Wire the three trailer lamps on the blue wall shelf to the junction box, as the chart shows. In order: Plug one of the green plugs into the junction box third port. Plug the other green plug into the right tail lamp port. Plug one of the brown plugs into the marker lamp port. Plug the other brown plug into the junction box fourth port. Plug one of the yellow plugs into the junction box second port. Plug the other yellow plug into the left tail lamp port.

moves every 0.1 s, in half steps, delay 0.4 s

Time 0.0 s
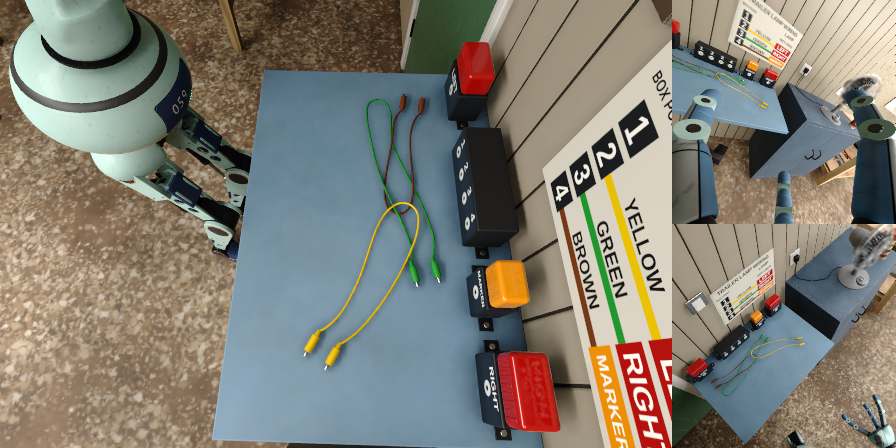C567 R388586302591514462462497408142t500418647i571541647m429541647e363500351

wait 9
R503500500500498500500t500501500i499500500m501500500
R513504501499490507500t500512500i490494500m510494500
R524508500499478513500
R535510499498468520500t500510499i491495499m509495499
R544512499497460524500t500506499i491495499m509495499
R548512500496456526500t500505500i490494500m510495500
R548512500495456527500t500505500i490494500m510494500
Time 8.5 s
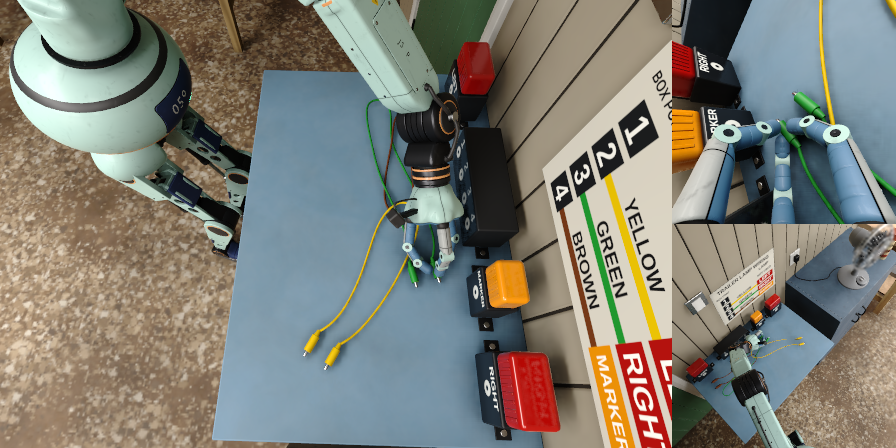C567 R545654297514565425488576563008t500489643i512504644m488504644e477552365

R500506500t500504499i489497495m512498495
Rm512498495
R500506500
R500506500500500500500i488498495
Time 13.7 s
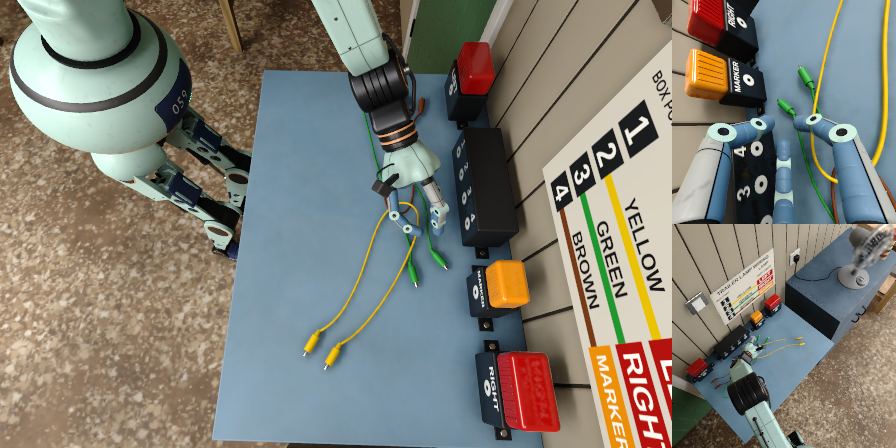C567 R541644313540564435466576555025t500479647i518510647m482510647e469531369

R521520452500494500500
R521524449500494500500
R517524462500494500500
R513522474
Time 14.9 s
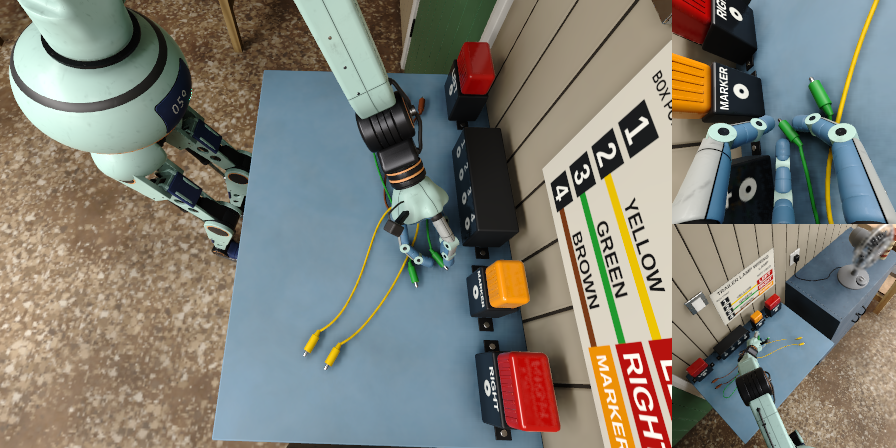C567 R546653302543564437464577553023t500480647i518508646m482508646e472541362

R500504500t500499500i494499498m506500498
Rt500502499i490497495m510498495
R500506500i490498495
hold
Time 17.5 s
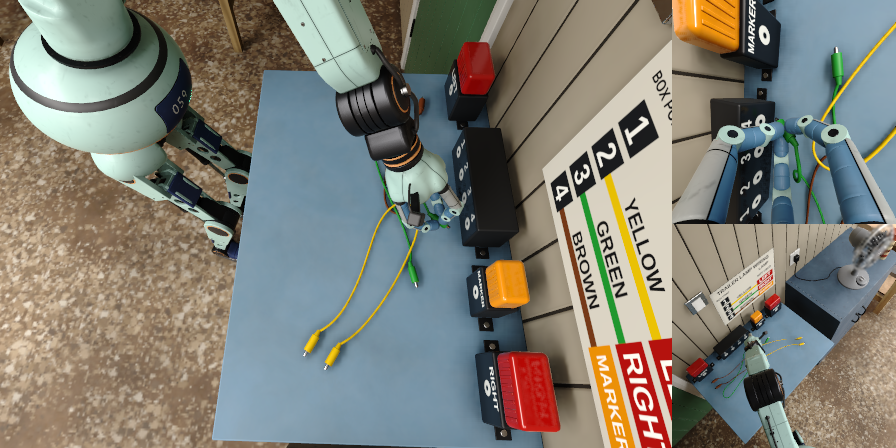C567 R544641315552582476429557542005t500492643i511503644m488503644e460524360

R504518525497474476500
R511522521494480476500
R519524514495484482500
R524520506496490489500m513498494
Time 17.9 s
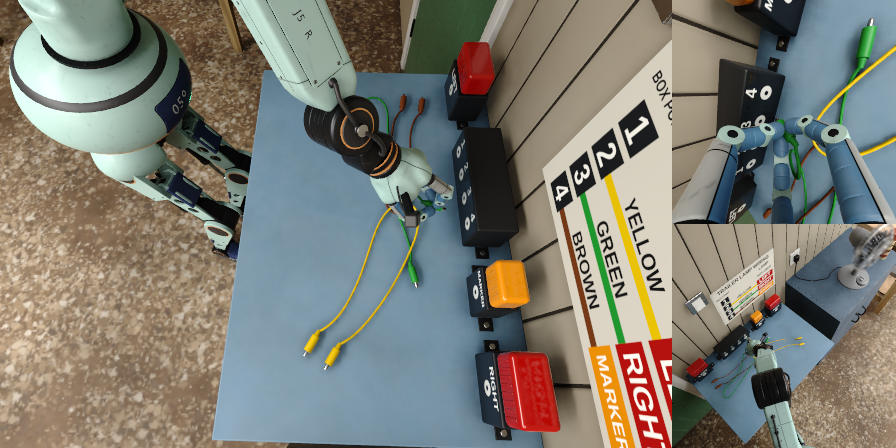C567 R542640322566575496429565526005t500492643i511503644m488502644e458524355

R516514503
Rt500504499i488497494m512497494
R500500500
Ri487496494m513497494
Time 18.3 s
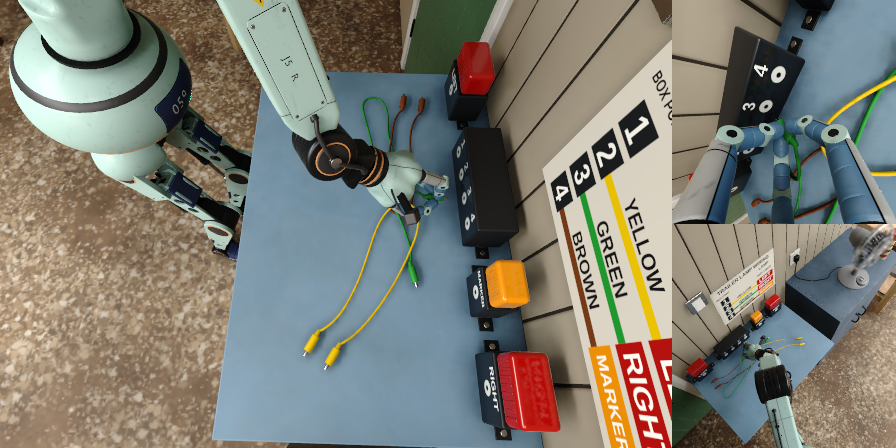C567 R545644327577563505437576513005t500491643i511503644m488502644e460530352

Rt500505498i485495493m515496493
R506498500499500499500t500506497i484495491m516495492
R511496499500500497500t500506497i483494491m517495491
R514494499500500497500t500506497m517495491
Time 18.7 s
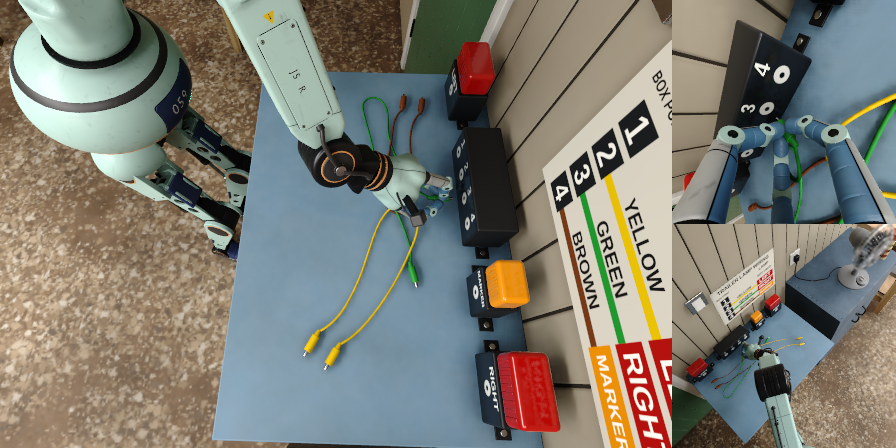C567 R547646327579561506438578511004t500492643i511503644m488502644e461532351

R513494498500500497500i483494490
R514498499500500497500m517495490
R510502501i484495490m516495491
R504502501t500499500i491499496m509500496
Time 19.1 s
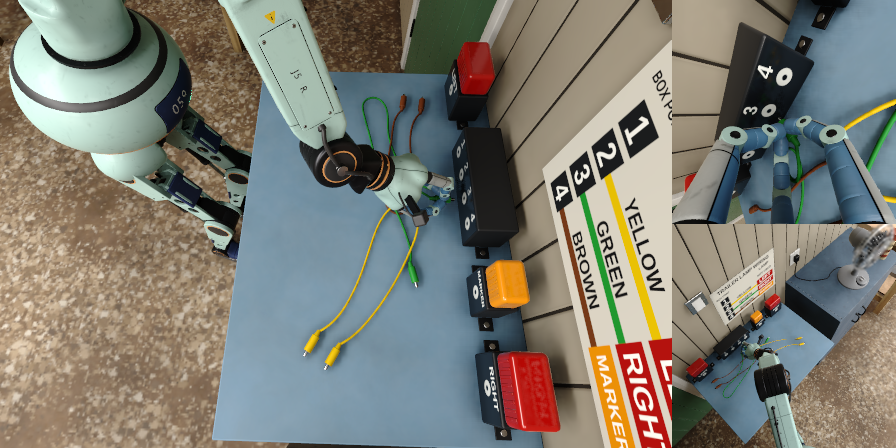C567 R548645327579561506439578511002t500494642i510502645m489502644e462533351

Rt500494503i497503500m502503500
hold
Rt500497502m503502500
R504500498t500505498i493496496m508497496
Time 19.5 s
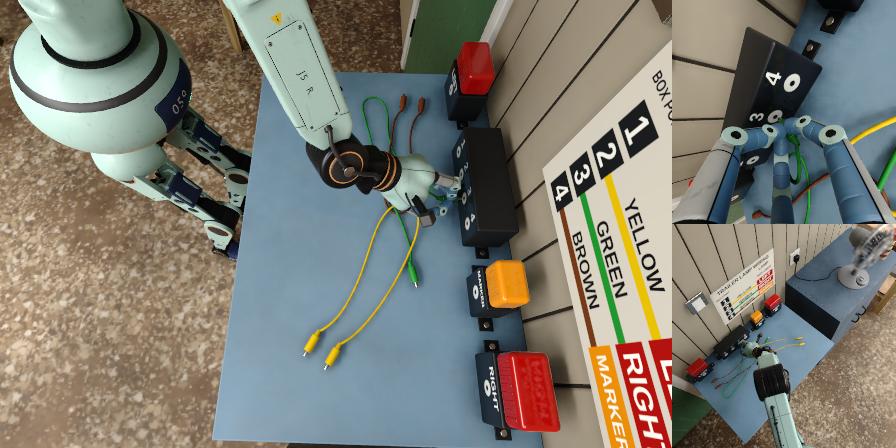C567 R551645327580559506440579511001t500495642i510502645m489502645e462534351

R506500500t500511494i487492491m514492491
Rt500501501i500500502m500500502
Rt500500502
Rt500501502i499500502m500500502
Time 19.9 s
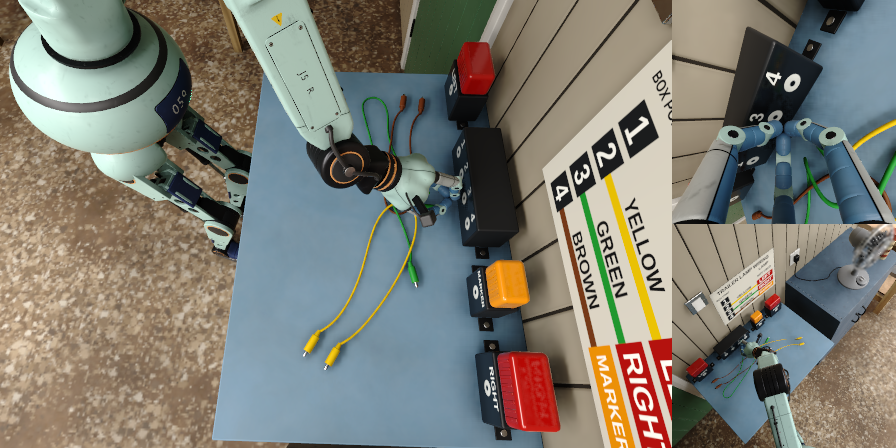C567 R551645327580559506440580511003t500489645i508505645m491504645e463534351

Rt500504501i497498501m503499501
Rt500505500i496498500m504498500
Rt500506497i493496496m507496496
Rt500503497i495497496m505497496
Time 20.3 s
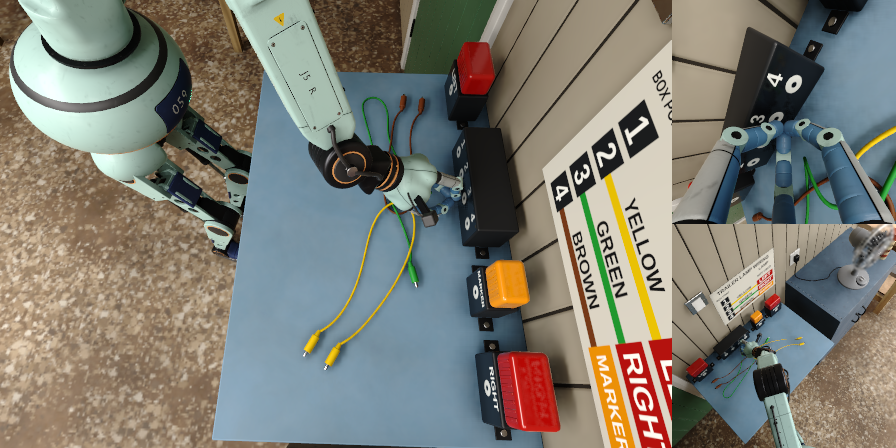C567 R552645327580559506440579511001t500491646i507504646m492504646e463534351

Rt500495498i503502498m497502498
Rt500487500i511507500m489507500
Rt500485500i514508500m486508500
Rm489506501
hold
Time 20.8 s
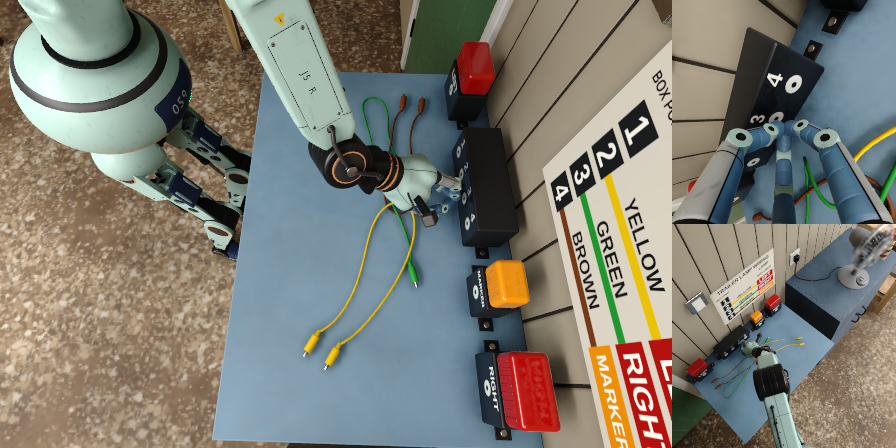C567 R552645327580559506440580511000t500492647i506504647m493504647e463534351

hold
hold
R497498500
R493496502
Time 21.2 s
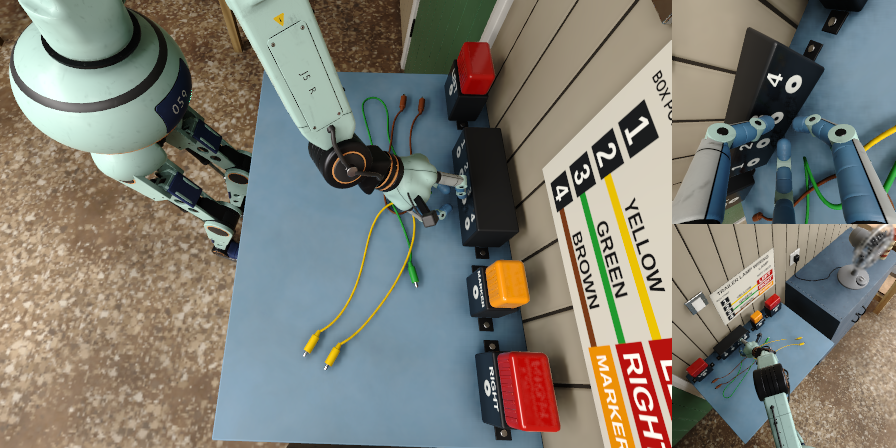C567 R552645327580559506440580511027t500478646i518511646m481511646e463534351

R487492502
R480488501
R483490501
R492494501
